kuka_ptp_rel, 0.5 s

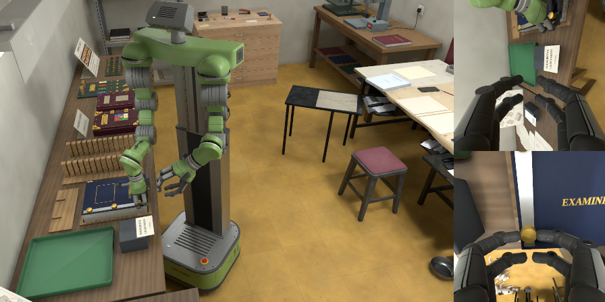R joints -28 -18 47 81 61 -145 -132, 393 -19 45, -3 4 -100, -79 -62 0, 20, tips 18 -18 129, 18 17 129, -18 11 126, -18 -12 126. L joints 26 -36 81 84 102 -137 -1, 472 186 278, 46 -59 -67, -41 52 -75, 20, tips 18 18 147, 18 -18 146, -18 -18 146, -18 18 147. Torso joints 757. Base. Camera 1285 895 1208, -72 -38 -58, -46 89 -1

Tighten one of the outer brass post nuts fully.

R: PTP_REL {A1 -0.08, A2 -1.37, A3 4.02, A4 -3.98, A5 -4.52, A6 5.36, A7 24.47}
R: GRIP(3.9)
R: SET_thumb({thumb_x 0.5, thumb_y 8.8, thumb_z -4.0})
R: SET_index({index_x 0.0, index_y -8.6, index_z -6.3})
R: SET_middle({middle_x 0.0, middle_y -8.1, middle_z -3.1})
R: SET_ring({ring_x 0.0, ring_y 7.3, ring_z -2.8})
L: PTP_REL {A1 -0.06, A2 0.03, A3 -0.03, A4 0.00, A5 -0.07, A6 0.04, A7 0.00}
L: GRIP(19.6)
